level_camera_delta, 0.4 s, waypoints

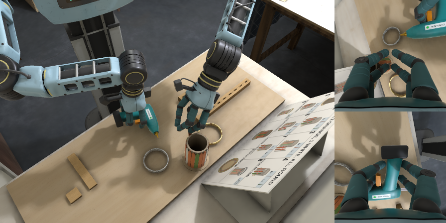R -131 702 471, -14 99 1, -34 -6 94, 29, tips 19 -17 131, 19 29 131, -19 26 131, -19 -38 131. L 30 654 403, -43 79 -44, -29 34 90, 4, tips 18 10 130, 19 -10 130, -19 -10 130, -19 9 130. Base. Camera 777, -2 82 57, 100 3 0

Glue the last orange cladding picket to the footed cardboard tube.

R500499500500500500484t500505499i501493499m504492499r500506500 L499491502451501485521t500510501i500489501m500489501r500511501 B500500500
